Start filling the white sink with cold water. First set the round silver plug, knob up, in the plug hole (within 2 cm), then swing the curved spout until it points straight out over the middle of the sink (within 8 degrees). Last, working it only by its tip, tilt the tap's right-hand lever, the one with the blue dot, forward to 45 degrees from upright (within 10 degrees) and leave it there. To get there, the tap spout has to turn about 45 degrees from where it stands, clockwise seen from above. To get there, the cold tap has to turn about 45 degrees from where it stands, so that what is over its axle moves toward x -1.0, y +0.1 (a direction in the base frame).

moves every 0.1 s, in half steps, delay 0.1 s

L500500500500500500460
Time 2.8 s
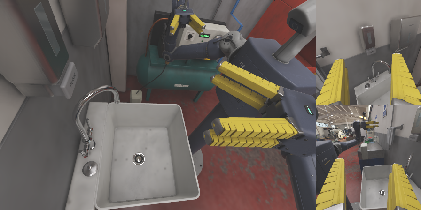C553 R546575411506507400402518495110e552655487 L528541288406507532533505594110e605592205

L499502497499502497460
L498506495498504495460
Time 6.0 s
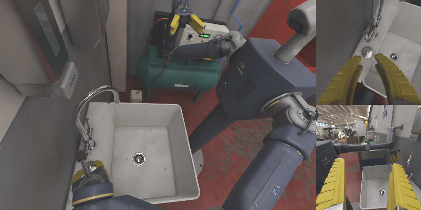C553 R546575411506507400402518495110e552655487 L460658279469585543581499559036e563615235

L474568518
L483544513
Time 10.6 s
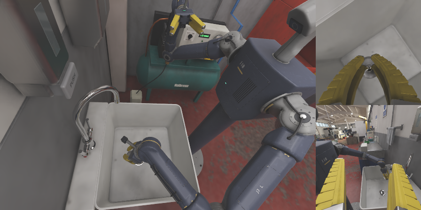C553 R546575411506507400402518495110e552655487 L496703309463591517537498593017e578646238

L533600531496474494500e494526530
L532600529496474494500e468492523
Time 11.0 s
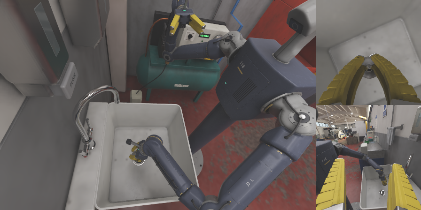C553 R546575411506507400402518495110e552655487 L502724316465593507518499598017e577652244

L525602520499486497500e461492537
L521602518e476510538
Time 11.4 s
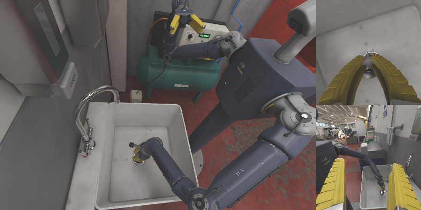C553 R546575411506507400402518495110e552655487 L507746320466594503510500600017e569650252

L510560508e498520529
L506536506e500516517
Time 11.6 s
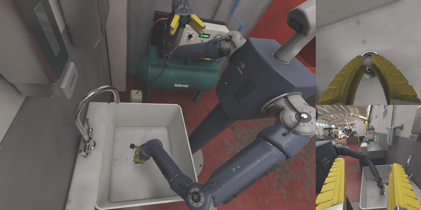C553 R546575411506507400402518495110e552655487 L508754321466594504510500599017e568653256

L503516503
L502504501
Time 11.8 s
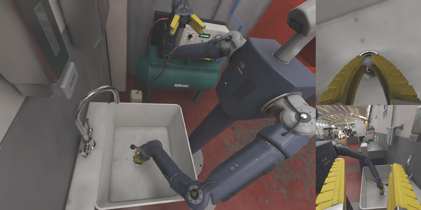C553 R546575411506507400402518495110e552655487 L509757322466594504510500599017e568655258

hold
hold
L499508502
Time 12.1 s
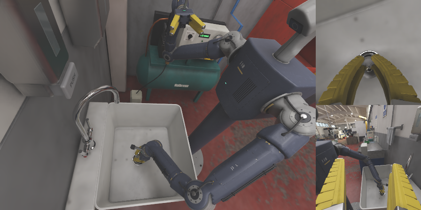C553 R546575411506507400402518495110e552655487 L509757322466594504510500599017e568655258

L500516500
L500522500
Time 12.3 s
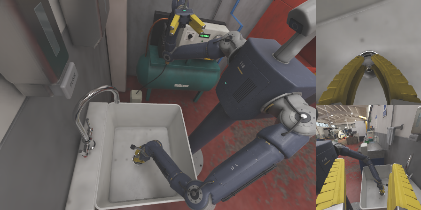C553 R546575411506507400402518495110e552655487 L509758322466594504510500599017e568655258

L500526500
L501524503
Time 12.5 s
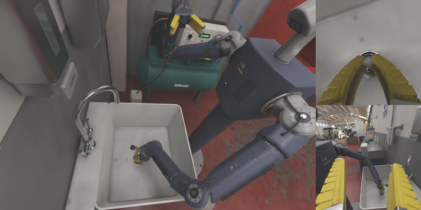C553 R546575411506507400402518495110e552655487 L509760322466594504510500599017e569657260

L502518501
L500510500
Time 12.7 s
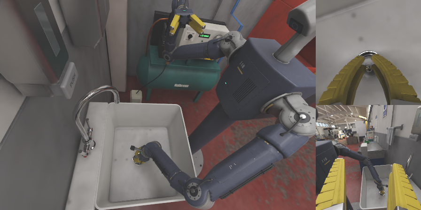C553 R546575411506507400402518495110e552655487 L509763322466594504510500599017e569658261

L500506500500500500523
hold
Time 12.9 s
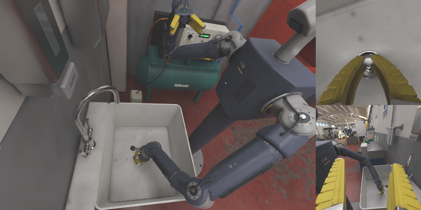C553 R546575411506507400402518495110e552655487 L509764322466594504510500599018e569659261

hold
hold
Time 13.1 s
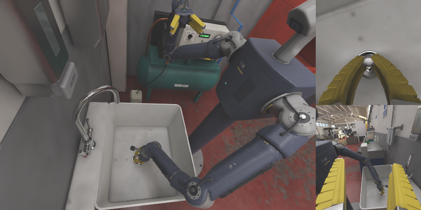C553 R546575411506507400402518495110e552655487 L509764322466594504510500599023e569659262

hold
hold
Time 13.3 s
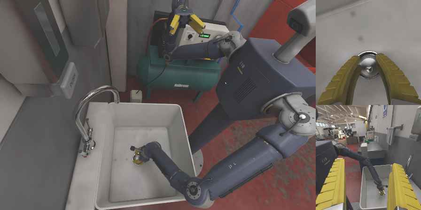C553 R546575411506507400402518495110e552655487 L509764322466594504510500599042e570659262

hold
hold
R490502492504502499460 L500486500
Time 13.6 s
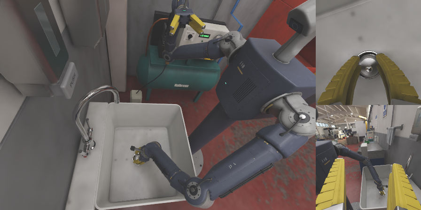C553 R546575411506507400402518495110e552655487 L509764322466594504510500599042e570659262

R479506482509504499460 L502470501e488478485
R460512464516510497460 L503442499e480458474
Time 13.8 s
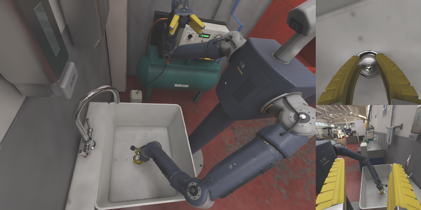C553 R545575410505509401402518497110e551654487 L509763322466594504510500599042e569659261

R441518451525514496500 L504418495e477444462
R428522440532518494500 L508400490e481434453
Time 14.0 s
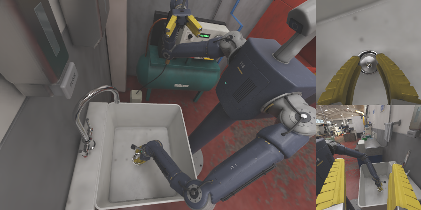C553 R540576406502515401402520501107e549651488 L510756322465594504510500599042e568655259

R421524436534520495460 L510394484500498500500e484430450
R419524435534520495471 L512392479500494500500e486426450
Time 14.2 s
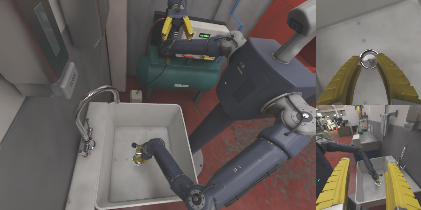C553 R532579399497527404403521509085e545643490 L511745321465594504510500600042e566648253

R418524432534520495500 L515390471500490500500e483416452
R417524434534522495500 L515392463499484502500e474396459
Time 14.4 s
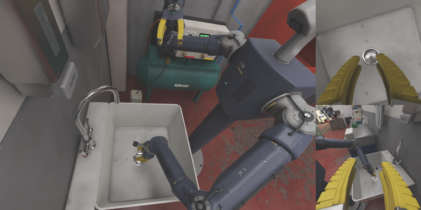C553 R524581392491539408404521518064e539634490 L512733318464593503507500600042e564641248

R419524435534522495500 L518396456499478504500e470382466
R419524435534520495500 L520400450497474503500e475382470
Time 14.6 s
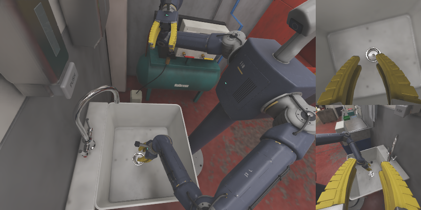C553 R515584385486550415406520527063e532626487 L514722314463593500501500600042e562630243

R420522433534520495500 L520404444497474503500e491392467
R420522433534520495500 L522406440499474504500e507404462
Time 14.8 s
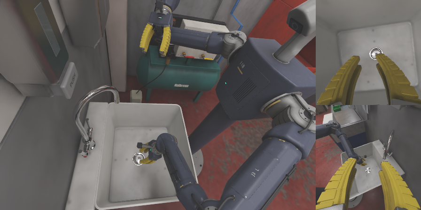C553 R507587378482560422408518536063e526618482 L516712309461592496491501600042e560618239

R420522433536520496500 L522406438499474504500e522418457
R420524433536520496500 L522406438499474504500e531428454
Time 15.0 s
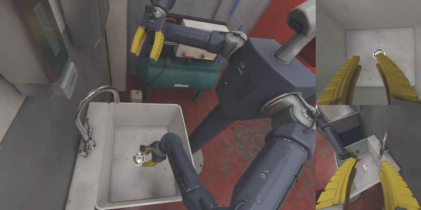C553 R498589371479570432411516544063e520609475 L519702303460591492482500598042e561608235

R420524433536520496500 L522404438497474503500
R422524434534520495500 L522406438497474503500
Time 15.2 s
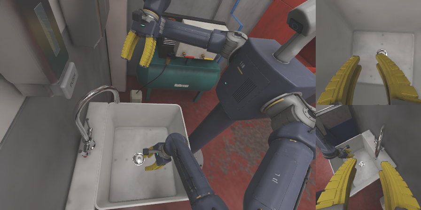C553 R490592364476578443415511551063e515601467 L521692296459590489473500596042e564601230

R426528435533520497500 L522406440499474504500
R436540441526516499500e478464413 L521412442499476504500e546440461
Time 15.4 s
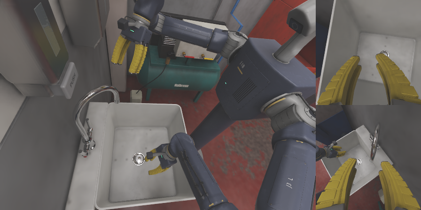C553 R481594357474585455419506558063e511593457 L524682290459590484465500594042e569594225

R448552449517510500500 L518422449499478504500e541444470
R459566460509506499500 L514444462497484503500
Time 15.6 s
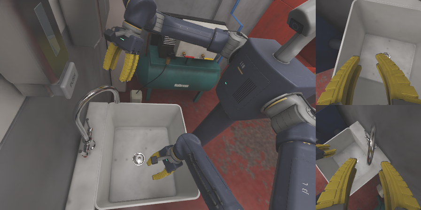C553 R475599351473589463422502562063e509588448 L526673284459589481457500590042e574588221

R468570465 L509464476497490501500
R479556475 L504484489
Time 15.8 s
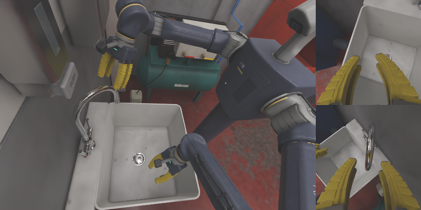C553 R471606347473590466423500564063e508589442 L527668280459588478453500588042e578584218

R488536485
R496518492
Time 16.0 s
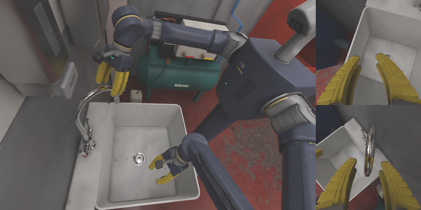C553 R469611345473590466423500564063e508593440 L527666280459589477452500588042e579582218

R499508497499500502500 L500500500
hold
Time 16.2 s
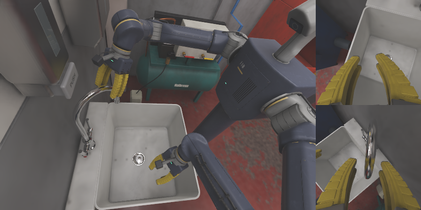C553 R469613344472590466423500564063e508595439 L527666280459589477452500588042e579582218

R500498500500500500460
R500500500500500500460
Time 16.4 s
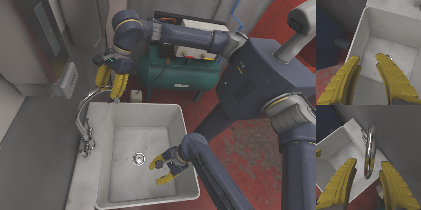C553 R469613344472590466423500564063e508595440 L528666280459588477452500588042e579582218

R500500500500500500460
hold
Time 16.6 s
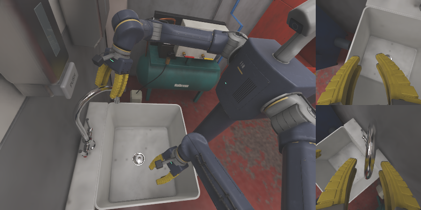C553 R469613344472590466423500564059e508595439 L527666280459588477452500588042e579582218

R500500500500500500462
hold
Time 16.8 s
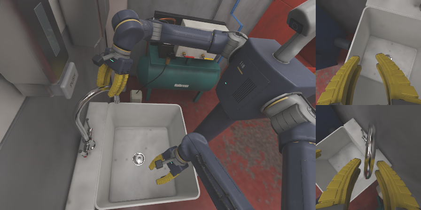C553 R469613344472590466423500564035e508595440 L527666280459588477452500588042e579582218

hold
hold
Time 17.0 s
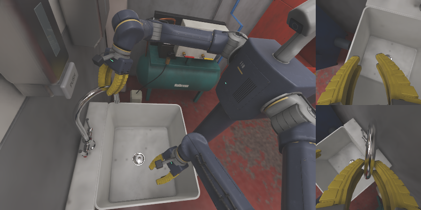C553 R469613344472590466423500564022e508595440 L527666280459588477452500588042e579582218

hold
R500500500500500500492
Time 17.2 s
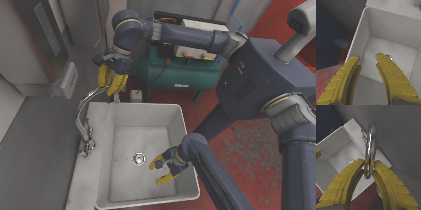C553 R469613344472590466423500564022e508595440 L527666280459588477452500588042e579582218

hold
R500500500500500500504
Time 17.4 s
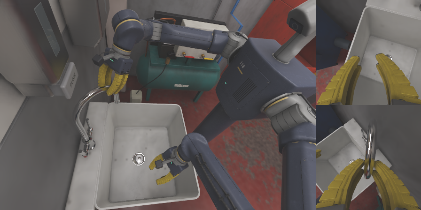C553 R469613344472590466423500564021e508595440 L527666280459588477452500588042e579582218

hold
hold
